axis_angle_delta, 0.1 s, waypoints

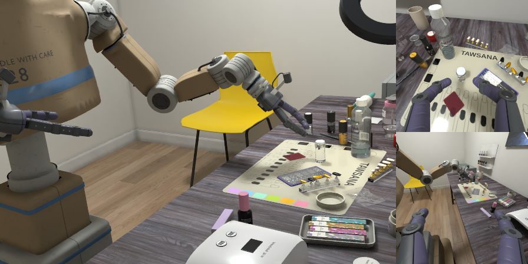R 315 -111 260, 25 91 -34, 96 -28 -4, 126, tips 0 -74 146, 0 74 147. L 566 454 96, 69 18 -70, 25 -97 0, 41, tips 0 29 146, 0 -29 147. Camera 1012 -661 496, -55 77 -31, 83 55 -9

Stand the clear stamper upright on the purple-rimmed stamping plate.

right position: 0.0 0.0 0.0
left position: 2.4 0.7 -3.4; rotation: -0.11 -0.43 0.90 0.4; gripper: 4.0; thumb: 0.0 0.1 0.0; index: 0.0 0.0 0.0
